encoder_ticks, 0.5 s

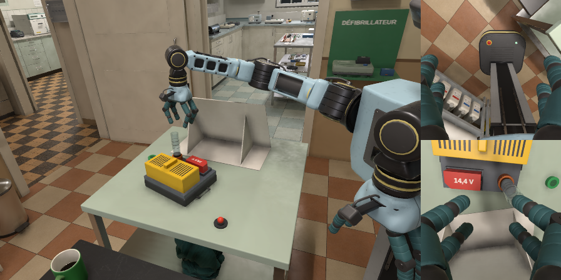R joints 113 77 -97 70 87 -105 46, 446 -574 242, 2 -4 -100, 58 -81 5, 45, tips 19 -30 131, 19 31 131, -19 30 131, -19 -30 131. L joints 113 44 -87 126 -66 95 -6, 331 107 248, 0 0 -100, 0 -100 0, 112, tips 19 66 131, 19 -66 131, -19 -66 131, -19 66 131. Torso joints 707. Base. Camera 680 292 632, -32 -82 -47, -92 39 -5
3336,2924,947,2841,3039,854,2574,45,19,-30,131,19,31,131,-19,30,131,-19,-30,131,3331,2546,1055,3481,1301,3129,1976,112,19,66,131,19,-66,131,-19,-66,131,-19,66,131,707,0,0,2048

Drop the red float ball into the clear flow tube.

3227,2969,939,3180,3093,962,2592,45,19,-31,131,19,31,131,-19,31,131,-19,-30,131,3331,2546,1055,3481,1300,3129,1976,112,19,66,131,19,-66,131,-19,-66,131,-19,66,131,707,0,0,2048
